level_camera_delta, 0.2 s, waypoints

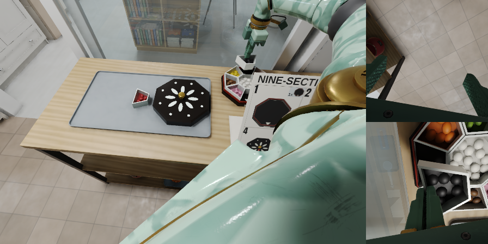R 281 437 618, 0 100 0, 6 0 -100, 2. L -458 429 -124, 0 100 0, -76 0 -65, 110. Base. Camera 549, 0 85 53, 100 0 0

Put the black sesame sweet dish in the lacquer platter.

R519513514501515499498 L500500500 B500500500
